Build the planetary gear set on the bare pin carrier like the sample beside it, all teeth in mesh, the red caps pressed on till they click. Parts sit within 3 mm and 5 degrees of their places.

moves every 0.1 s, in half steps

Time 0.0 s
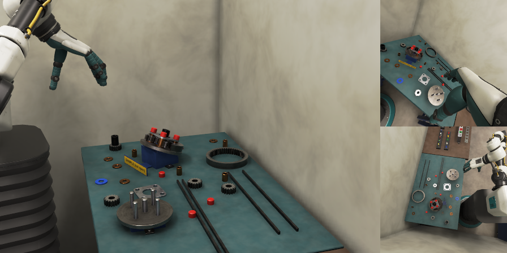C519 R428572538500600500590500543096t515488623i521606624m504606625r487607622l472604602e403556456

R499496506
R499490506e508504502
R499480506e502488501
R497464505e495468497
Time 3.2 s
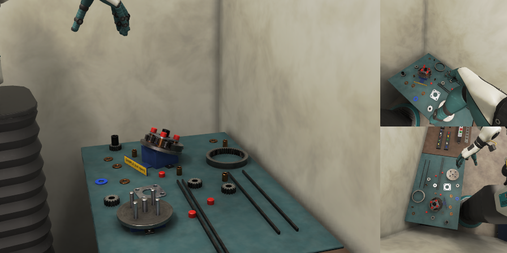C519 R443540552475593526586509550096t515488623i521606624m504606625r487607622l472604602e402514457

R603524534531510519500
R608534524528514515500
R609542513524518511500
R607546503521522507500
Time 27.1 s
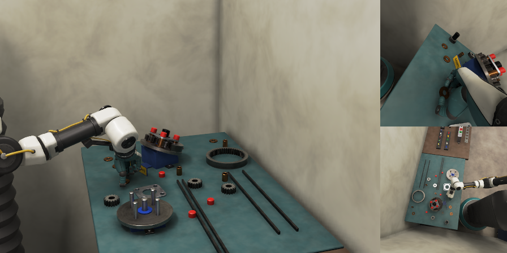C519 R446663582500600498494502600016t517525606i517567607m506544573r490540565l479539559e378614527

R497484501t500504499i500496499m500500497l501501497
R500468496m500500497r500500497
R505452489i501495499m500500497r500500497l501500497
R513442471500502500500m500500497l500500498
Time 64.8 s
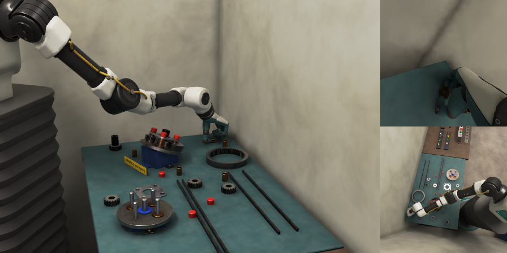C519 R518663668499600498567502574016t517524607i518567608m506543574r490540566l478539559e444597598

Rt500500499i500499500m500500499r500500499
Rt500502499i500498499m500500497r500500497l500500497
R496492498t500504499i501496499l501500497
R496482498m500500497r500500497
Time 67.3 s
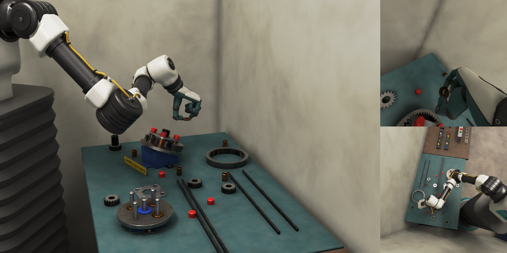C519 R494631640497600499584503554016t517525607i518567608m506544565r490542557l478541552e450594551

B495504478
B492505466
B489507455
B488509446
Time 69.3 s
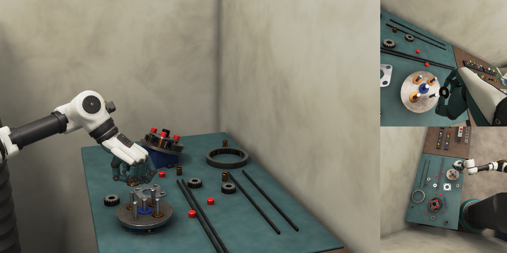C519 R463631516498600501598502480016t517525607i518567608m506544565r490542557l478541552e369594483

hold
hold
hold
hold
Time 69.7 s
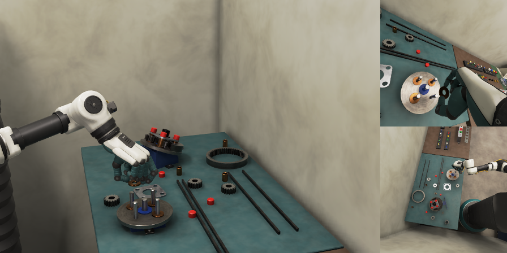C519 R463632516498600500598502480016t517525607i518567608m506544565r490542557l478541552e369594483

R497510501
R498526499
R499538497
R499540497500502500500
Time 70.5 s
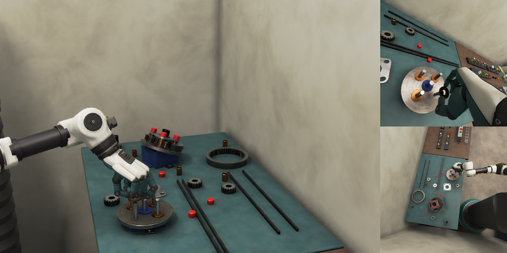C519 R463642515498600500598502479016t517525607i518567608m506544565r490542557l478541552e366600488

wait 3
R499496502
hold
R500498500
R502500501502500501500
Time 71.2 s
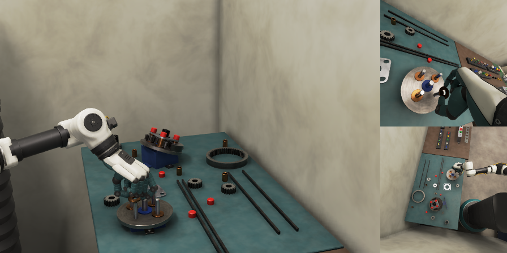C519 R463642515498600500598503479016t517525607i518567608m506544565r490542557l478541552e366600488

R502504501
R501506503
R499510502
R499510502501500498500
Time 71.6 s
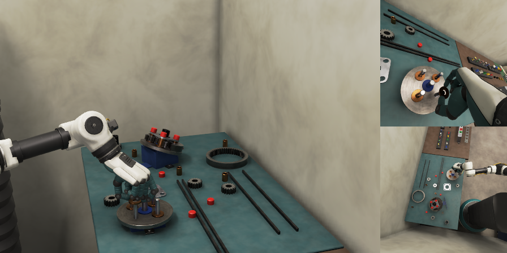C519 R463644515497600501598503479016t517525607i518567608m506544565r490542557l478541552e366600489

R499512502511500496500
R498516499521500497500
R499522497529500494500
R499524497531500495500
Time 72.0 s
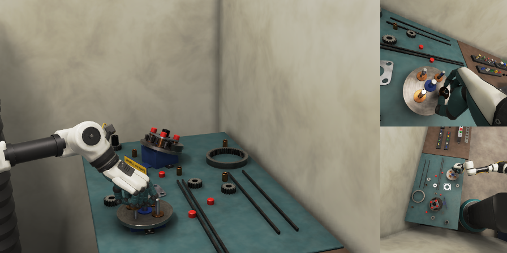C519 R463648515500599515598503480016t518525607i518567608m506544565r490542557l478541552e364597484

R498528499522500495500t499502499i500494497
R500528500512500497500
R499526502
R499520502
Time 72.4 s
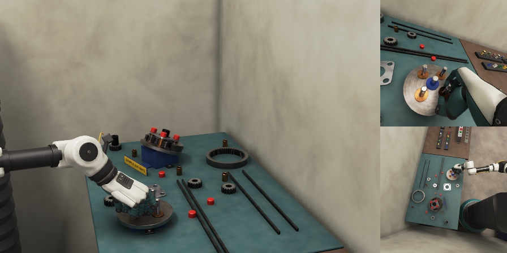C519 R463653515502597523598503480016t518525607i517567608m506544565r490542557l478541552e362596482

hold
R499502502
hold
hold
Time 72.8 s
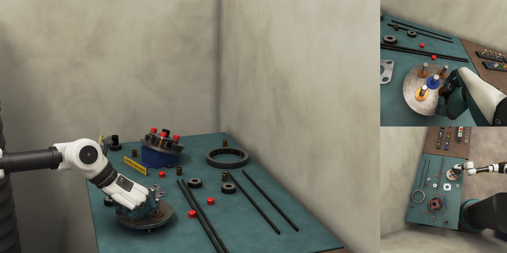C519 R463654515502597523598503480016t518525607i517567608m506544565r490542557l478541552e361597483

Rt500501499i501497499
Rt499500500i500499500
Rt500498500i500502500
Rt499495501i499505500
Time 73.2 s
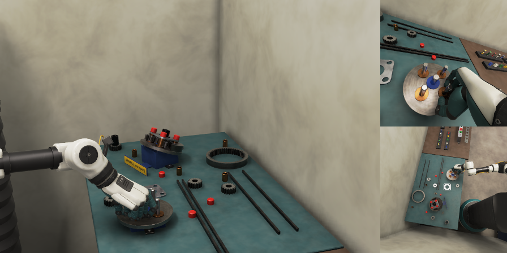C519 R463654515502597523598503480017t517524607i517567608m506544565r490542557l478541552e361597483

Rt500496500m500500501
Rt500498499m500499505r500500502l500499502
Rt500501499m500500506r501497504l501497503
Rm500500506r500498506l500499505
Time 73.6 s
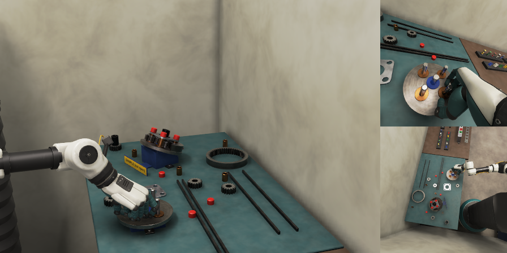C519 R463654515502597523598503480022t517521607i517572608m506544570r490540560l479539555e361597483

R499488502m500500505r500500504
R499472502r500500504l500500503
R499452502r500500502l501500502
R499440502r500500502
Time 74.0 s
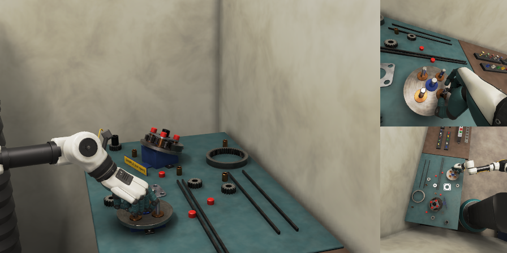C519 R463649515502597523598502480021t517522607i517572608m506543574r490540565l479539558e362594480

R498436504l500500501
R500442504r500500501l500500501
R499456502
hold
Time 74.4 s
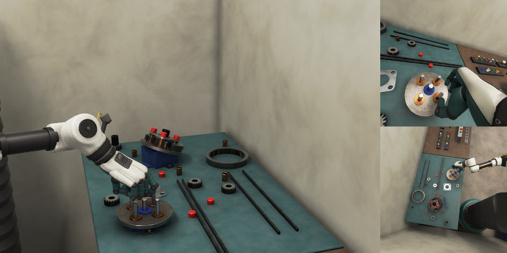C519 R463639515502597523598502480021t517522607i517572608m506543574r490540566l479539559e365585473

hold
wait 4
R501498503
hold
hold
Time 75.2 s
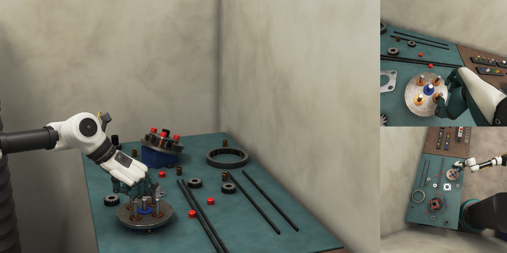C519 R463639515502597523598503480021t517522607i517572608m506543574r490540566l479539560e366584472

hold
Rt500499501i500502502m500500501
Rt500495508i500508510m499501512
Rt502483516i501521517m498512533
Rt499473515i505528513m499542547
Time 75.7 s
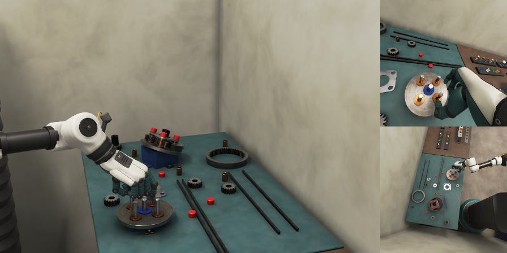C519 R463639515502597523598503480042t518511620i517588623m505548598r490540566l479539560e366584472

Rt500474508i506520506m501555537
Rt498482501i506509501m502545518
Rt498492499i503505499m502527502
hold
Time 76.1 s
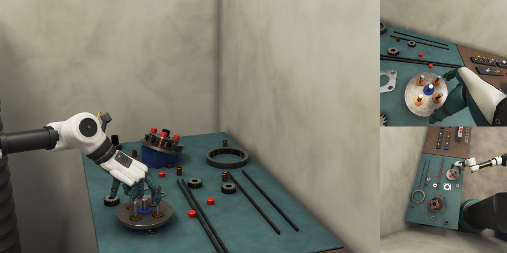C519 R463639515502597523598503480096t516488623i523604625m506603626r490540566l479539560e366584472

hold
hold
R502478510t500511501i500488501m500488500
R504460520498500499500t500516501
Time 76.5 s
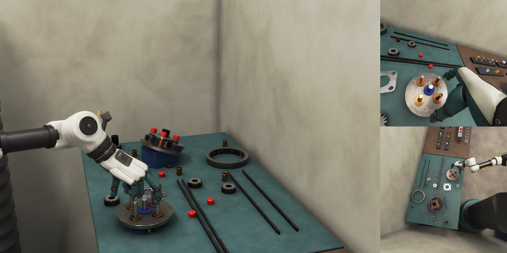C519 R464637516502597523598503480090t515494624i523598626m507599625r490540566l479539560e366583472

R512450541496500498500t500515501i500487500m500488500
R517458563496502500500t500512500i500489500m500488500
R525472584496502500500t500513500i500488500m500488500
R528488597494500499500t500513500i500488500m500488500
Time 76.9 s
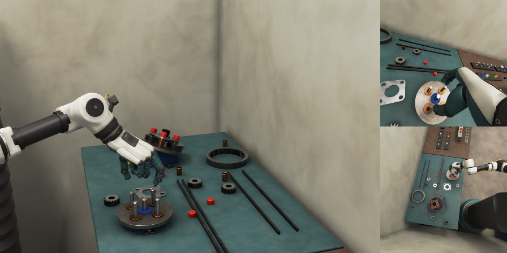C519 R467630527503598520598502479057t515512624i523583625m507584625r490540566l479539560e369595484

R531504605492500498500t500511500i500488500m500488500
R531512609489500499500t500510500i500488500m500488500
R533518614487500499500t500509500i500488500m500488500
R532522616487500499500t500509500i500495500m500495500
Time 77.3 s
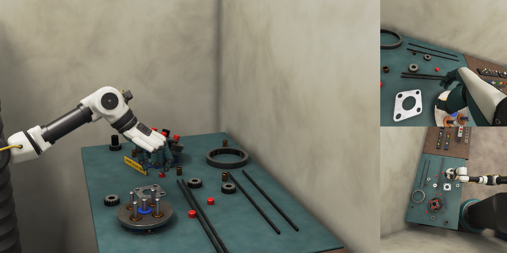C519 R474633548503599514598500479030t515524625i523568626m507569625r490540566l479539560e375611519

R531524618487500499500t500503500i500495500m500495500
R530522615487500499500t500503500m500497500
R532522616488500497500t501511497i500493498m500493498r500500499l500500499
R531522614488500497500t500502499i500498499m500498499r500500501l501500500
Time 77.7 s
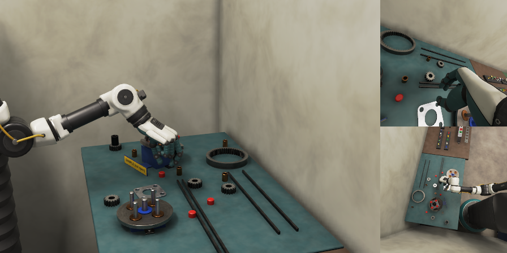C519 R481638570504600506598497479016t516532623i523563624m507564624r490540565l478539559e379610548

R529522608490500498500t500499500i500501500m500501500
R528520601492500498500m500502501r500500501l500500501
R523522588495500497500
R518524575496500498500
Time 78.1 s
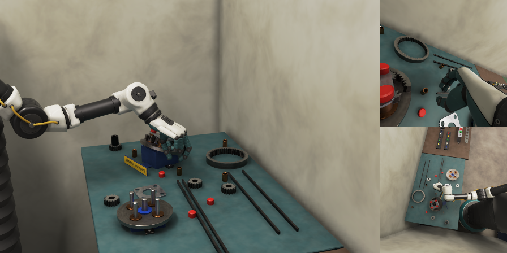C519 R486643588505600500598496480022t515529624i523565625m507565625r490540566l478539560e384603565

R513528557
R509526537498500499500
R504520520
R500510509
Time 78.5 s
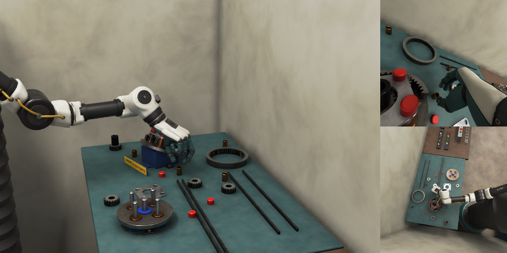C519 R489648595504600499598495480022t515529624i523565625m507565625r490540566l478539560e388598570

hold
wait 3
R496496500
hold
R496496498
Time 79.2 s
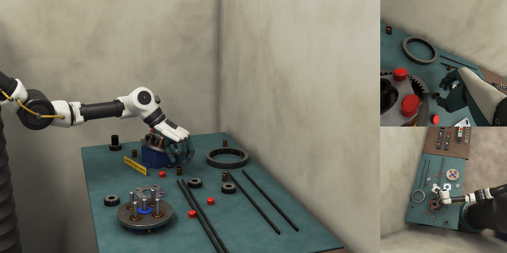C519 R488648595505600499598495480022t515529624i523565625m507565625r490540566l478539560e388598570

hold
hold
R497496501
hold
R496506500
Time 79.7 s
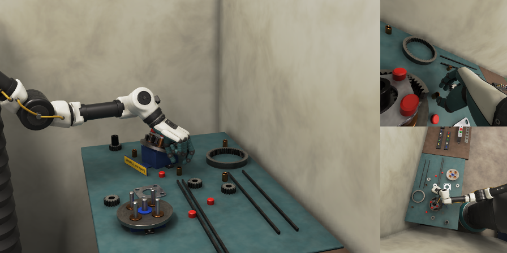C519 R488648595505600499598495480022t515529624i523565625m507565625r490540566l478539560e388598570

R496520500499502497500
R494532499
R496532500
R497524501
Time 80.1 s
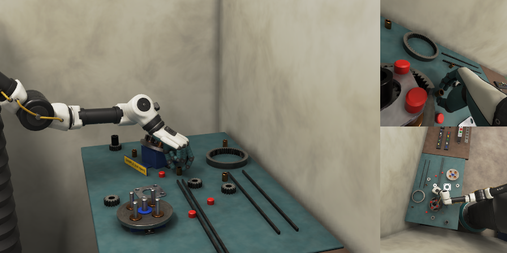C519 R488655595505600499598494479022t515529624i523565625m507565625r490540566l478539560e387598569

R497516501
R497508501
hold
hold
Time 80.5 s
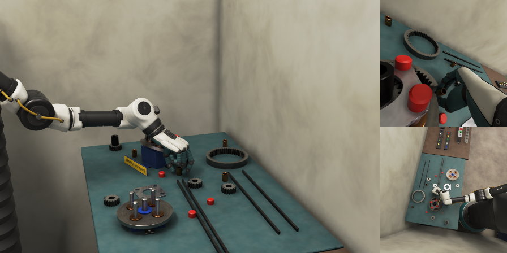C519 R488657595506600499598494479022t515529624i523565625m507565625r490540566l478539560e388598569

hold
Rt500504500i500496500m500495500
hold
Rt500504500i500496500m500495500
Rt500504500i500496500m500495500
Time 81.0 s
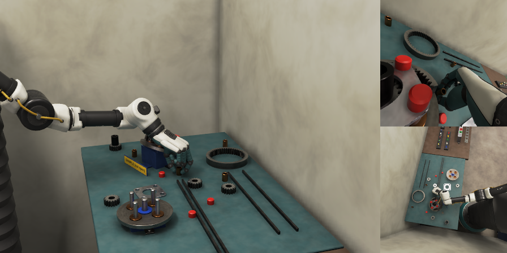C519 R488657595506600499598494479014t515532624i523561625m507561625r490540566l478539560e388598569

Rt500499500i500496500m500495500
Ri500498500m500500499
Rt500508498i500498499m499497498r500500499l501500499
Rt501518495i499496498m499495497r500500497l501500497
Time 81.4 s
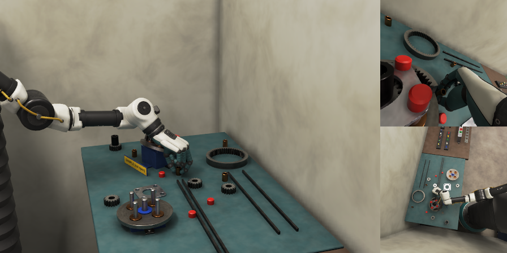C519 R488657595506600499598494479012t515532624i524559625m506559625r490540566l479539559e388598569

R497494501t502522492i499493497m499491496
R497480501t501516495m500492497r500500497l501500497
R497462497r500500497l501500497
R494448480500504500500i498491497m500491496r500500497
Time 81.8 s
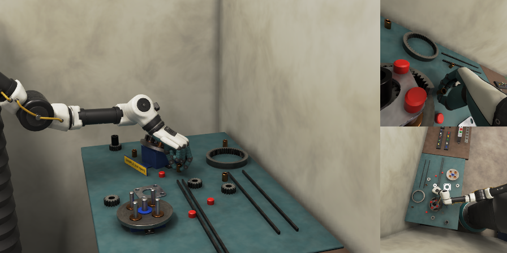C519 R488653594506600499598494479010t516535624i524560625m506559625r490540562l480539555e387599569

R491442458500510500500r500500497l500500498
R486446430500516500500i498492498r500500497l500500498
R484454407500522500500
R482464390500528500500t501516494r500501497l500501498
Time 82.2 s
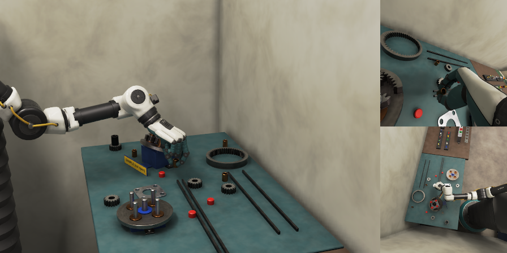C519 R485644580506600499594494468010t515534624i524559625m506559625r491540559l479539553e384603564

R481468388500534500500t501518493i498491496m500491496
R482472392500538500500
R482474397500542500500r499501499l500501499
R481476399499542502500
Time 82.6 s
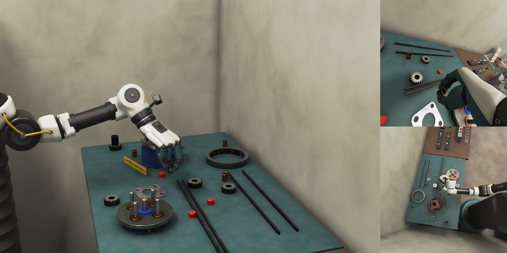C519 R482639559505600498583494445010t515534624i523559625m507559625r490541557l479541552e383607553

R483476398499542502500
R482476392499540502500i499491497r500502499l500501499
R482474390498538499500t501512496i499494498m499493497
R482474392498532499500
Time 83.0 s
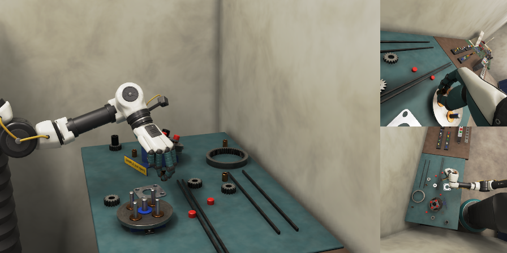C519 R479635538504600496566495425010t516534624i524559625m506559625r490543556l478542551e384608542

R482478401500526500500t501513496
R484484415500518500500
R486494430500514500500t501512496
R490506449498510499500
